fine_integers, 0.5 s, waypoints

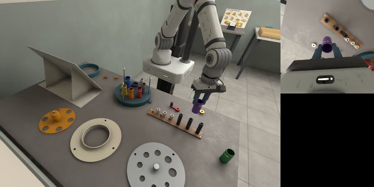R 423 414 147, 0 0 -100, 71 -70 0, 35. Base. Camera 989 458 578, -64 -44 -63, -60 80 5
42264,41380,14679,-28963,-12151,-41,3544,0,0,0

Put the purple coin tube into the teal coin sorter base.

41077,27484,19938,-31230,-3769,44,37,22,-1,1
